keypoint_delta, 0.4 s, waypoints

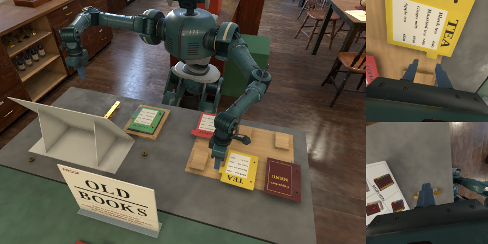R -483 646 1040, 0 100 1, 29 -1 96, 0. L 144 766 619, 0 100 2, -34 2 -94, 44. Base. Camera 820, 0 67 74, 100 -1 0

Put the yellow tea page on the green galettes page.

R499500500502501500502501500 L508502494501500498501501498 B500500500
